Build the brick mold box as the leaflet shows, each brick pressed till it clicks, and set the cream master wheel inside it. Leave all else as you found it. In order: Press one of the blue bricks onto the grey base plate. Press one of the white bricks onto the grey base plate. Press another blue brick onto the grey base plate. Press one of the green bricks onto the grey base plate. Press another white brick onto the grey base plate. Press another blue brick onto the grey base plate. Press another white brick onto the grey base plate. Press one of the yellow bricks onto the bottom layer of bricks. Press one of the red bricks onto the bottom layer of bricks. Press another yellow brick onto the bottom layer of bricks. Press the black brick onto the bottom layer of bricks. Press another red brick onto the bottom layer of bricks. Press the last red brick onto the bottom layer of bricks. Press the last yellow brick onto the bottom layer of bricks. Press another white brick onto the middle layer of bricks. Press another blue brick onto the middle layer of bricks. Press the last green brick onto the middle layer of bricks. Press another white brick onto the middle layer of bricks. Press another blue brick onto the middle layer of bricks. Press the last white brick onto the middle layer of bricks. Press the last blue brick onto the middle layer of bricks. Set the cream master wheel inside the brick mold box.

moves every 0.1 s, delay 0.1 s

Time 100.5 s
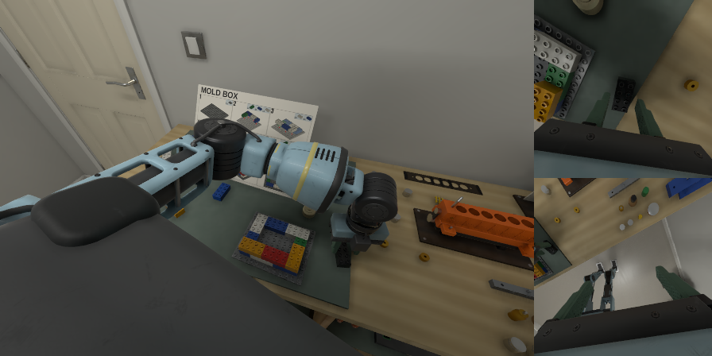C545 R611562248500600500584500445110e630530177 L551631312500600501600500491044e477563332 E533545

L500510500
L500505500
hold
hold
L500500500500500500460
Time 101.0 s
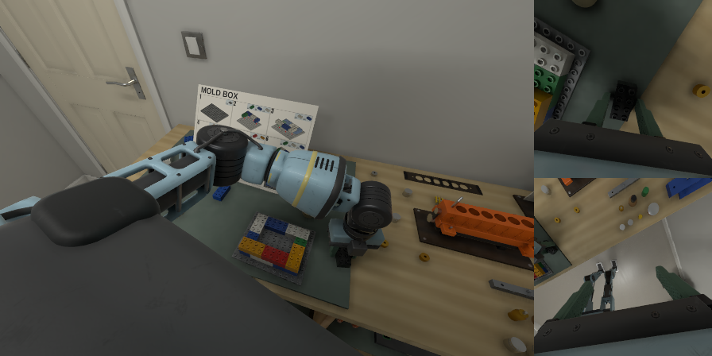C545 R611561248500600500584500445110e630530177 L551637313500600501600500492044e478566332 E533545

L500500500500500500460
L500500500500500500460
L500500500500500500469
hold
hold
L499483500
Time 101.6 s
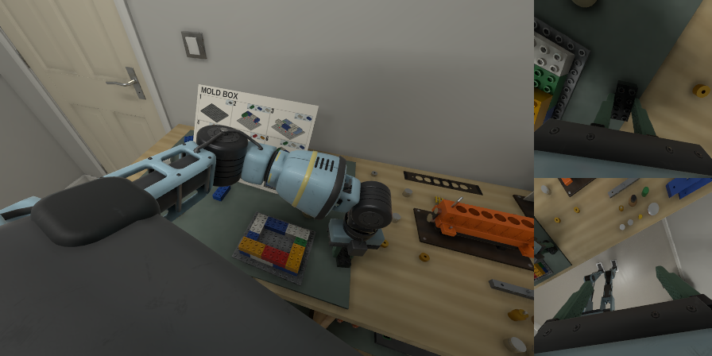C545 R611562248500600500584500445110e630530177 L551637312500600501600500492030e477566332 E533545

L496466500500501500500e495480507
L485459504500503500500e484475512
L470465507499504500500e471479514
L457478510499506500500
L449490513500508501500
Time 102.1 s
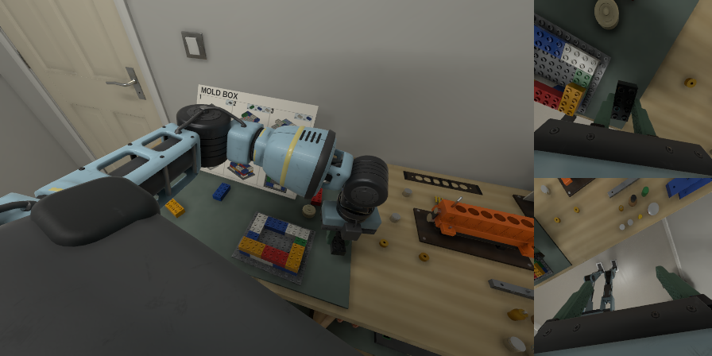C545 R611562248500600500584500445110e630530177 L542621315501600501599499487030e470558336 E533545

L445500513499509501500
L445500513499508500500
L445500513499508500500
L444500513500509501500e443493499
L444500513500509501500e444492494
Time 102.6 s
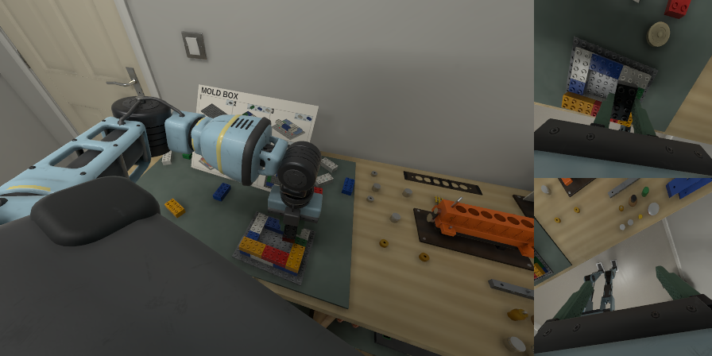C545 R611562248500600500584500445110e630530177 L513620322501600500596499472030e441555341 E533545

L448501513500508501500e446494490
L461505510500506500500e459498490
L476511505e476502493
L489508502499501501500
hold
